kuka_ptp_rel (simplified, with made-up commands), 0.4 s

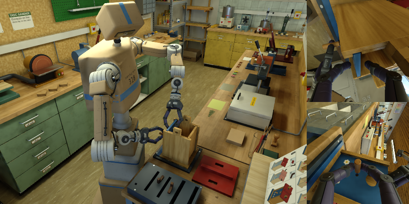R joints 17 49 -112 119 67 -6 12, 280 -150 62, 81 53 -24, 11 26 96, 8, tips 0 -13 145, 0 12 146. L joints 89 -7 -104 81 -36 4 -27, 332 -171 138, -5 -63 -77, 89 -38 26, 30, tips 0 23 146, 0 -23 146. Torso joints 613. Base. Camera 353 -1064 813, -12 85 -51, 99 14 1

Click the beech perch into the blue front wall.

R: PTP_REL {A1 0.78, A2 0.51, A3 0.61, A4 -0.34, A5 -0.61, A6 -0.55, A7 1.42}
R: GRIP(0.0)
L: GRIP(30.0)
